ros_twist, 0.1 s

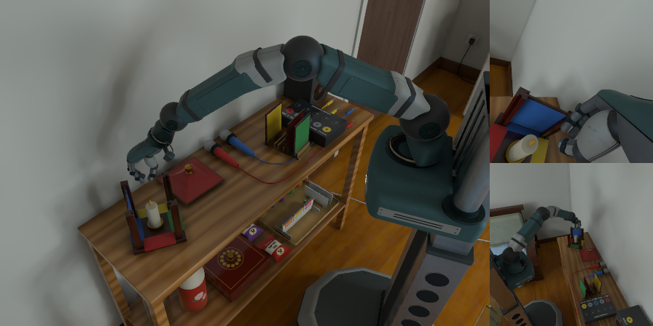R 752 216 214, -3 -2 -100, 96 29 -3, 8, tips 16 37 123, 23 60 125, 6 60 124. Camera 180 909 1052, 26 -69 -68, -94 -35 -1

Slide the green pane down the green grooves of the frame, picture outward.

twist: {linear: {x: -0.129, y: -0.190, z: -0.027}, angular: {x: 0.35, y: 0.65, z: -1.14}}
gripper: {position: 0.017}
thumb: {thumb_x: 0.000, thumb_y: 0.000, thumb_z: 0.000}
index: {index_x: 0.000, index_y: 0.000, index_z: 0.000}
middle: {middle_x: 0.000, middle_y: 0.000, middle_z: 0.000}
